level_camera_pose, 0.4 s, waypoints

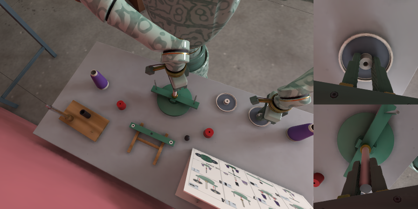R 25 610 316, 2 100 0, -29 0 96, 15. L 387 731 226, -1 100 0, 41 0 91, 20. Base. Camera 748, -7 93 37, 100 8 0
R506653329502600500471500596015 L597683306499600500541500591020 B500500500

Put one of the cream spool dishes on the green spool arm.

R506652329502600501440501580030 L597683306499600500541500591011
